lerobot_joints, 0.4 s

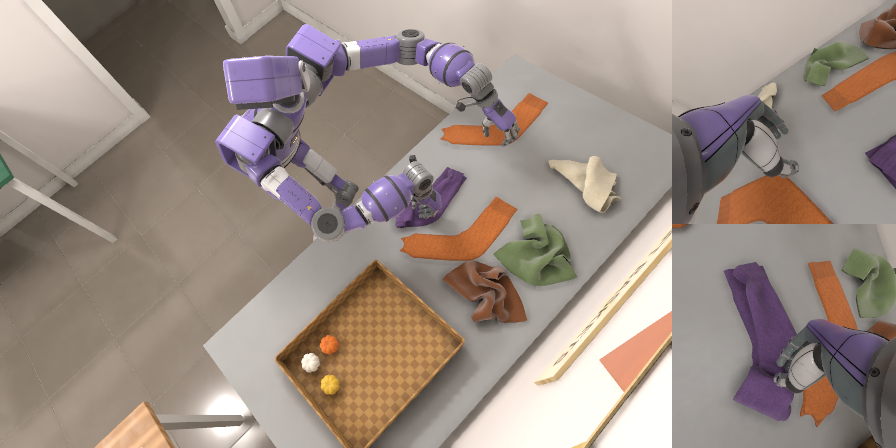R joints 102 19 -78 83 67 -88 36, 520 -14 49, -44 -21 -88, 79 37 -48, 12, tips 15 34 124, 21 60 125, 4 60 125, -13 59 122. L joints 99 49 -59 81 62 -66 19, 656 279 135, 0 1 -100, -99 16 0, 47, tips 15 -16 124, 21 -78 125, 4 -78 125, -13 -78 122. Torso joints 386. Base. Camera 812 -579 1311, -36 28 -89, 85 49 -19
{"right_j1.pos": 101.7, "right_j2.pos": 18.7, "right_j3.pos": -77.6, "right_j4.pos": 82.6, "right_j5.pos": 67.3, "right_j6.pos": -87.5, "right_j7.pos": 36.2, "right_grip.pos": 12, "right_thumb_x.pos": 15.1, "right_thumb_y.pos": 33.5, "right_thumb_z.pos": 123.8, "right_index_x.pos": 21.1, "right_index_y.pos": 60.2, "right_index_z.pos": 124.7, "right_middle_x.pos": 4.2, "right_middle_y.pos": 60.1, "right_middle_z.pos": 124.9, "right_ring_x.pos": -12.7, "right_ring_y.pos": 59.5, "right_ring_z.pos": 121.7, "left_j1.pos": 98.5, "left_j2.pos": 48.8, "left_j3.pos": -59.5, "left_j4.pos": 80.8, "left_j5.pos": 62.1, "left_j6.pos": -66.2, "left_j7.pos": 18.8, "left_grip.pos": 49, "left_thumb_x.pos": 15.2, "left_thumb_y.pos": -15.6, "left_thumb_z.pos": 124.4, "left_index_x.pos": 21.3, "left_index_y.pos": -77.5, "left_index_z.pos": 125.3, "left_middle_x.pos": 4.4, "left_middle_y.pos": -77.7, "left_middle_z.pos": 125.3, "left_ring_x.pos": -12.6, "left_ring_y.pos": -78.5, "left_ring_z.pos": 121.8, "t1.pos": 386.0, "forward.pos": 0.0, "left.pos": 0.0, "turn_left.pos": 0.0}

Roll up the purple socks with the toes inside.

{"right_j1.pos": 100.8, "right_j2.pos": 27.6, "right_j3.pos": -77.2, "right_j4.pos": 100.5, "right_j5.pos": 57.5, "right_j6.pos": -79.9, "right_j7.pos": 45.5, "right_grip.pos": 20, "right_thumb_x.pos": 15.1, "right_thumb_y.pos": 30.5, "right_thumb_z.pos": 124.8, "right_index_x.pos": 21.1, "right_index_y.pos": 64.1, "right_index_z.pos": 125.1, "right_middle_x.pos": 4.2, "right_middle_y.pos": 64.1, "right_middle_z.pos": 125.1, "right_ring_x.pos": -12.7, "right_ring_y.pos": 64.3, "right_ring_z.pos": 121.7, "left_j1.pos": 98.5, "left_j2.pos": 48.8, "left_j3.pos": -59.5, "left_j4.pos": 80.9, "left_j5.pos": 62.0, "left_j6.pos": -66.2, "left_j7.pos": 18.9, "left_grip.pos": 49, "left_thumb_x.pos": 15.1, "left_thumb_y.pos": -15.6, "left_thumb_z.pos": 123.8, "left_index_x.pos": 21.4, "left_index_y.pos": -78.2, "left_index_z.pos": 125.4, "left_middle_x.pos": 4.4, "left_middle_y.pos": -77.9, "left_middle_z.pos": 125.3, "left_ring_x.pos": -12.2, "left_ring_y.pos": -78.6, "left_ring_z.pos": 122.1, "t1.pos": 386.3, "forward.pos": -0.1, "left.pos": -0.2, "turn_left.pos": 0.0}
